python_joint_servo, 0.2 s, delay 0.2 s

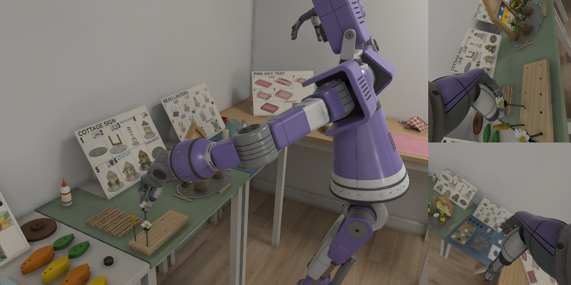R joints 136 82 -63 109 -82 113 -152, 301 -383 588, 0 0 -100, 100 0 0, 96, tips 15 -12 123, 21 106 124, 4 106 125, -13 107 122. L joints 71 72 -81 73 113 -30 -72, 508 474 136, 27 26 -93, -69 73 1, 28, tips 17 -24 124, 20 -67 125, 3 -67 125, -10 -40 66. Torso joints 520. Base. Camera -223 1258 799, 48 -79 -39, -86 -52 0
right.servo_j([2.381, 1.436, -1.101, 1.905, -1.430, 1.971, -2.646])
right.gripper.move(0.096)
right.move_thumb(0.015, -0.012, 0.123)
right.move_index(0.021, 0.106, 0.124)
right.move_middle(0.004, 0.106, 0.125)
right.move_ring(-0.013, 0.107, 0.122)
left.servo_j([1.242, 1.264, -1.416, 1.277, 1.977, -0.521, -1.257])
left.gripper.move(0.028)
left.move_thumb(0.017, -0.024, 0.124)
left.move_index(0.020, -0.067, 0.125)
left.move_middle(0.003, -0.067, 0.125)
left.move_ring(-0.010, -0.040, 0.066)
torso.move(0.520)
base.move(0.000, 0.000, 0.000)

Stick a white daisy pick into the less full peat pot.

right.servo_j([2.376, 1.438, -1.105, 1.907, -1.432, 1.967, -2.647])
left.servo_j([1.370, 1.343, -1.455, 1.564, 1.848, -0.674, -1.185])
left.gripper.move(0.013)
left.move_thumb(0.016, -0.037, 0.121)
left.move_index(0.020, -0.061, 0.124)
left.move_middle(0.004, -0.060, 0.123)
torso.move(0.521)
